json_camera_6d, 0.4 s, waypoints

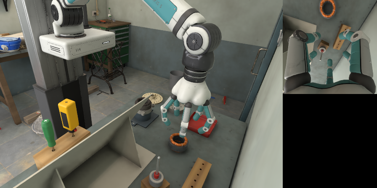R 134 87 554, -5 87 49, 30 48 -83, 87, tips 0 -52 147, 49 -16 146, 30 41 146, -30 42 146, -49 -16 146. Base. Camera 1408, 4 -87 -50
{"arm": {"position": [0.134, 0.087, 0.554], "rotation": [0.953, -0.108, 0.282, 0.298, 0.480, -0.825], "gripper": 0.087, "thumb": [0.000, -0.052, 0.147], "index": [0.049, -0.016, 0.146], "middle": [0.030, 0.041, 0.146], "ring": [-0.030, 0.042, 0.146], "little": [-0.049, -0.016, 0.146]}, "base": [0.000, 0.000, 0.000]}

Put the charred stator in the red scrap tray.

{"arm": {"position": [0.171, 0.033, 0.651], "rotation": [0.953, -0.110, 0.281, 0.298, 0.482, -0.824], "gripper": 0.098, "thumb": [0.000, -0.057, 0.147], "index": [0.054, -0.017, 0.146], "middle": [0.033, 0.047, 0.146], "ring": [-0.033, 0.046, 0.146], "little": [-0.054, -0.018, 0.146]}, "base": [0.000, 0.000, 0.000]}
